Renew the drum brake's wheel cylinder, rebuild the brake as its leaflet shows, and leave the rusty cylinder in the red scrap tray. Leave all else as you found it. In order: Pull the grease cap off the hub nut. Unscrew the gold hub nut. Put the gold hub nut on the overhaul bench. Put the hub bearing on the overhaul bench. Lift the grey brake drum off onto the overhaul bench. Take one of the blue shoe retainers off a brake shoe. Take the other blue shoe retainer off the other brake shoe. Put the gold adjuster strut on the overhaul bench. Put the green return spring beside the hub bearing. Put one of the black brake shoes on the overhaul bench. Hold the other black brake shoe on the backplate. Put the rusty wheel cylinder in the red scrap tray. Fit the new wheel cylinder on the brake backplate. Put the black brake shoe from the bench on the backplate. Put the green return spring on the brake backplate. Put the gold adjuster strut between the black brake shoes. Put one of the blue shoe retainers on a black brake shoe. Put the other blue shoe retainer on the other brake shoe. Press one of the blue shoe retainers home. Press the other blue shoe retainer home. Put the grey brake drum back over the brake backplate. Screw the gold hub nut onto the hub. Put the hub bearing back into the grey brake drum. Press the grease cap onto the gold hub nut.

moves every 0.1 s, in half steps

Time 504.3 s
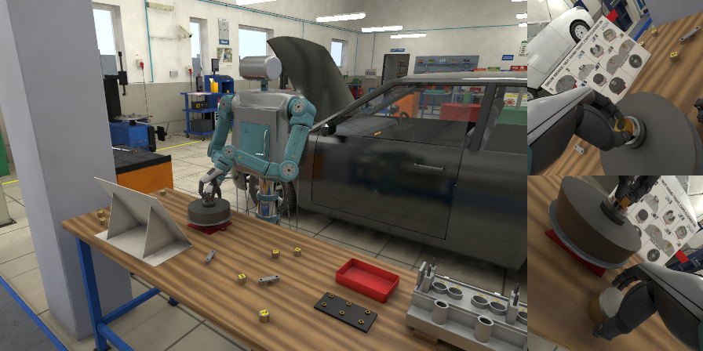C518 R436674647500600503432502427077t515501624i524592626m507592626e430623735 L438645605500600500582500557022t518474625i524434626m507439624e528617615

L496498508t501500499i500497500m500497500
Lt501504499i500494500m500494500
Lt499510500i500489500m500486500
L498500502t497514500i500488500m500480500
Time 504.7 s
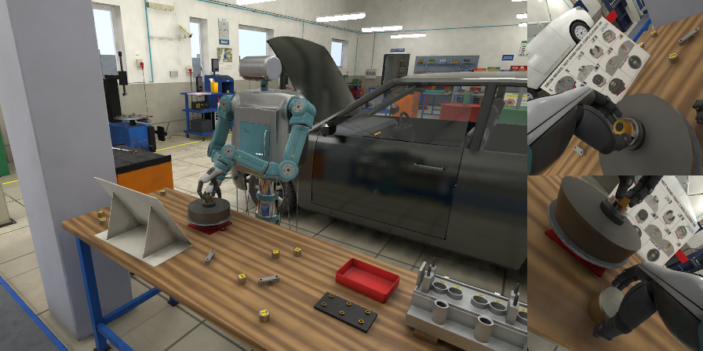C518 R435674648500600503432502427077t515501624i524592626m507592626e430623735 L438644606500600500583500556038t518480624i524426625m507429624e528617615

L490502494t497509501i500492500m500485501
L479504487500502500500m500495501
L470502495500512500500t499500500
L468500504500522500500t499499500i499500500
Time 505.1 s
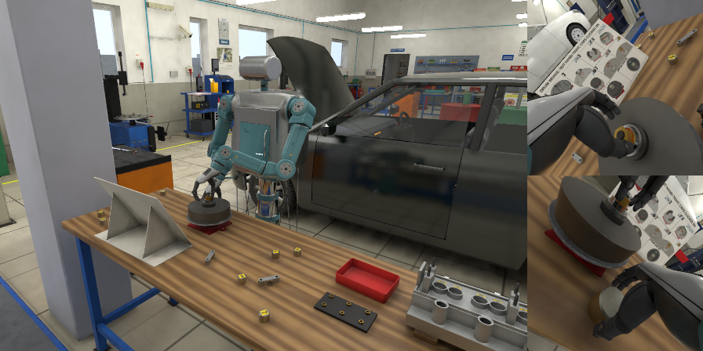C518 R436674648500600503432502427077t515501624i524592626m507592626e430623735 L433645605501600501586499551055t515490624i524420625m507420625e525616614

L470498507500526502500t500496500
L472498503500526502500t500493500
L476500491500518502500t500490500
L483500481t498488500
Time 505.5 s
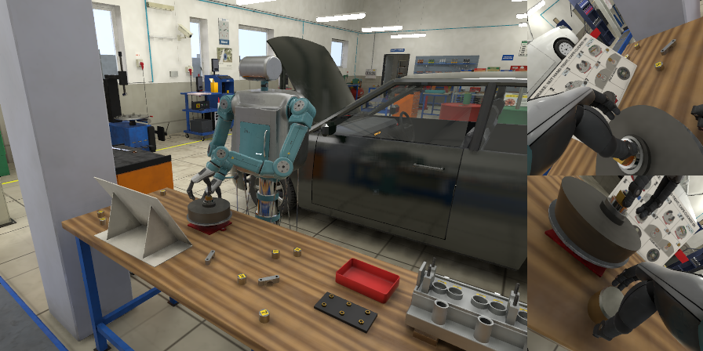C518 R436674648500600503432502427077t515501624i524592626m507592626e430623735 L428645606500600501593500538057t521492625i523420625m507420625e522613612

L493500474498502500500t495487499
L501500470498502500500t492488499
L513502471t489493499
L523504477t489500500
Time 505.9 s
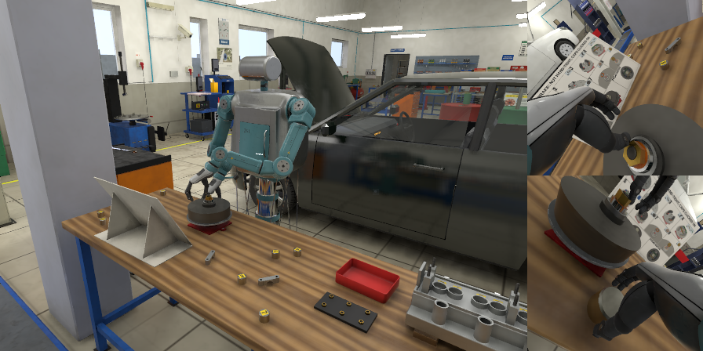C518 R435674647500600503432502427077t515501624i524592626m507592626e430623735 L428644601499600500593500538039t516474623i523420625m507420625e521612610

L526504491t492506500
L526504501t495509501
L522504511t498512501
L517504519t501513501
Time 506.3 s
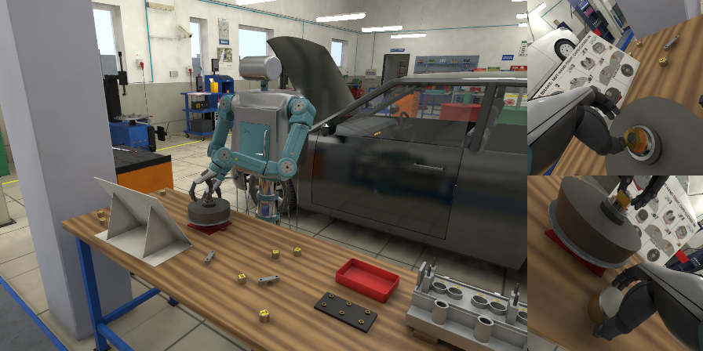C518 R435674647500600503432502427077t515501624i524592626m507592626e430623735 L432644601500600500593500537044t507479623i523420625m507420625e526613609

L511502525t504512501
L501502526t507510501
L491500524t509505501
L483500519t510501501
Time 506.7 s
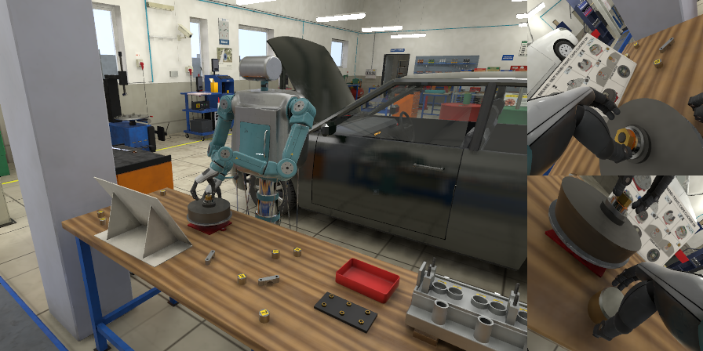C518 R436674648500600503432502427077t515501624i524592626m507592626e430623735 L432645605500600500593500537059t511494624i523420625m507420625e526615611

L477500511t509496501
L476498501t507493500
L478498491t504490500
L485500483t500488500
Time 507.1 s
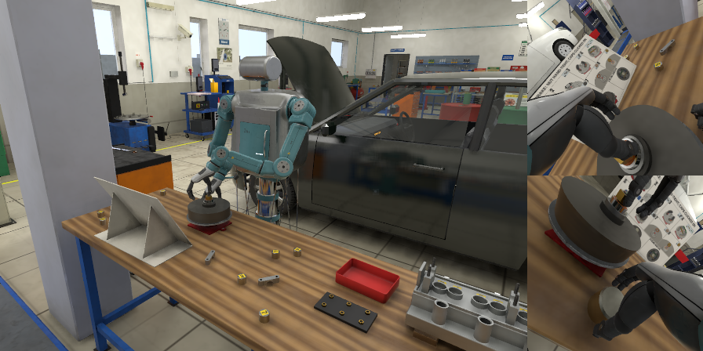C518 R435674648500600503432502427077t515501624i524592626m507592626e430623735 L428644606500600501593500537058t522493624i523420625m507420625e522613612

L491500476t497488500
L501500472t494489500
L511500472t491492499
L521504477t489498500
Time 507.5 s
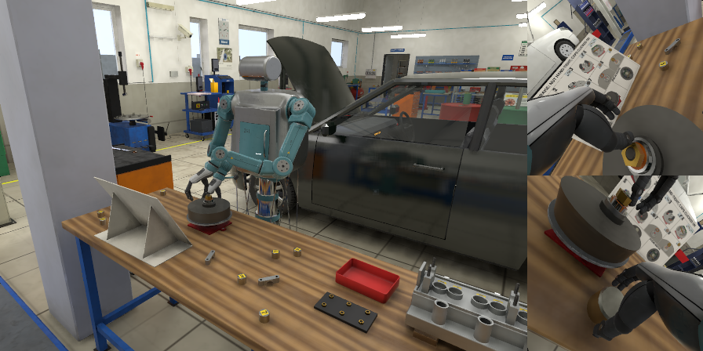C518 R435674648500600503432502427077t515501624i524592626m507592626e430623735 L428644601499600500593501537040t522476623i523420625m507420625e521612610

L527504487t488504500
L528506497t490509501
L526506509t493513501
L521506519t497515501
